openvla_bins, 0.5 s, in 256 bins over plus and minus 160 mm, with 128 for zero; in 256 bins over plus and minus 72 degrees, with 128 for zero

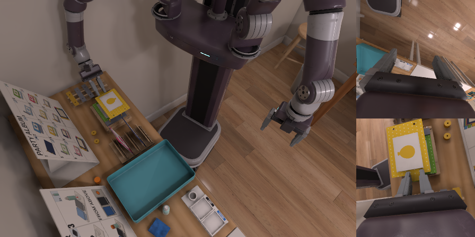R -374 -130 1117, 34 84 43, -78 50 -37, 23. L 336 51 774, -5 55 84, 82 50 -27, 94. Base. Camera 1765, 6 -55 -83

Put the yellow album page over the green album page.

115 137 125 127 128 128 0 128 128 128 128 128 128 255 128 128 128
